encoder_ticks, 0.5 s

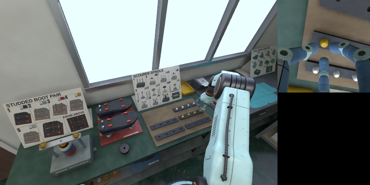R joints 48 61 62 5 53 -126, 426 -487 57, 0 0 -100, 25 97 0, 22, tips 0 -19 146, 17 10 147, -16 10 146. Torso joints 309. Base. Camera 47 181 767, 69 -26 -68, -35 -94 0
2592,2744,2752,2106,2656,615,22,0,-19,146,17,10,147,-16,10,146,309,0,0,2048

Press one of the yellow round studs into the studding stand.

2593,2762,2753,2108,2639,612,22,0,-19,146,16,10,147,-17,9,146,309,0,0,2048
